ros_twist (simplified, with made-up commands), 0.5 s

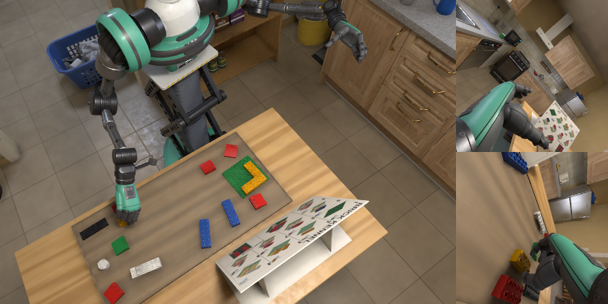R 345 -523 935, -10 -53 -84, 98 -18 0, 23, tips 15 20 124, 15 73 125, 6 44 74, -10 40 66, -21 39 60. L 475 377 1190, 39 -92 -2, -92 -39 2, 96, tips 15 12 123, 21 -106 124, 4 -106 125, -13 -107 122, -28 -104 102. Base. Camera 892 -485 2014, -40 31 -86, 66 75 -4

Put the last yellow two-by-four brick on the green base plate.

right_twist: {linear: {x: 0.000, y: 0.000, z: -0.030}, angular: {x: 0.00, y: 0.00, z: 0.00}}
right_gripper: {position: 0.023}
right_thumb: {thumb_x: 0.000, thumb_y: 0.000, thumb_z: 0.000}
right_index: {index_x: 0.000, index_y: 0.000, index_z: 0.000}
right_middle: {middle_x: 0.000, middle_y: 0.000, middle_z: 0.000}
right_ring: {ring_x: 0.000, ring_y: 0.000, ring_z: 0.000}
right_little: {little_x: 0.000, little_y: 0.000, little_z: 0.000}
left_twist: {linear: {x: 0.000, y: 0.000, z: 0.000}, angular: {x: 0.00, y: 0.00, z: 0.00}}
left_gripper: {position: 0.096}
left_thumb: {thumb_x: 0.000, thumb_y: 0.000, thumb_z: 0.000}
left_index: {index_x: 0.000, index_y: 0.000, index_z: 0.000}
left_middle: {middle_x: 0.000, middle_y: 0.000, middle_z: 0.000}
left_ring: {ring_x: 0.000, ring_y: 0.000, ring_z: 0.000}
left_little: {little_x: 0.000, little_y: 0.000, little_z: 0.000}
cmd_vel: {linear: {x: 0.000, y: 0.000}, angular: {z: 0.000}}
